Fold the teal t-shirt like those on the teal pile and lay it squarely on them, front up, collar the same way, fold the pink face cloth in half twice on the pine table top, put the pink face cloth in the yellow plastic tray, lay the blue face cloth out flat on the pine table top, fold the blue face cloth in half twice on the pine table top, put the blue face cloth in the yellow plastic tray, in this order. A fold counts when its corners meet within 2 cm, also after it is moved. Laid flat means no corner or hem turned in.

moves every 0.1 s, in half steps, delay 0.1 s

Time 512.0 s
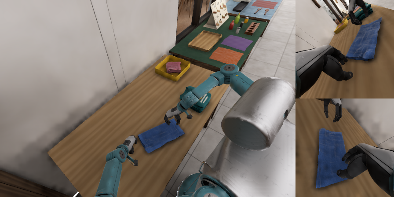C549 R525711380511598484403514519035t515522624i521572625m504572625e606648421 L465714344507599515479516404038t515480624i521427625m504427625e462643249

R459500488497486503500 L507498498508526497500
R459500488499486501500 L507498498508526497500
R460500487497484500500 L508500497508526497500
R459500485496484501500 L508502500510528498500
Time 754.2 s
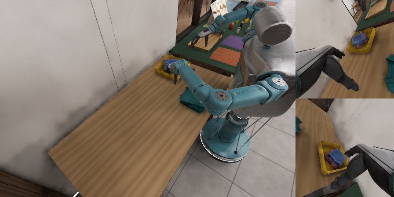C549 R597673548483598499402483490096t515488623i521604625m504606625e699618563 L530673451496599513527514405096t515512623i521394624m504394626e568633358

hold
hold
hold
hold
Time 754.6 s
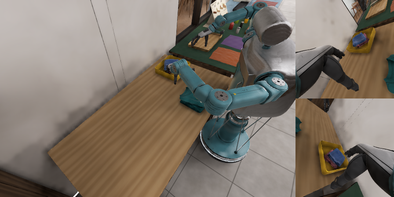C549 R596673548483598498402483490096t515488623i521604625m504606625e699618563 L529672451496599513527514405096t515512623i521394624m504394626e568633358

hold
hold
hold
hold
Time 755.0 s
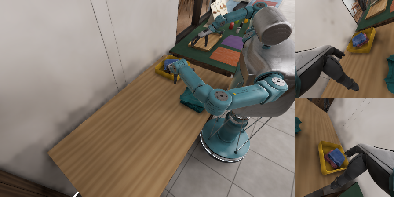C549 R596673548483598498402483490096t515488623i521604625m504606625e699618563 L529673451496599513527514405096t515512623i521394624m504394626e568633358

hold
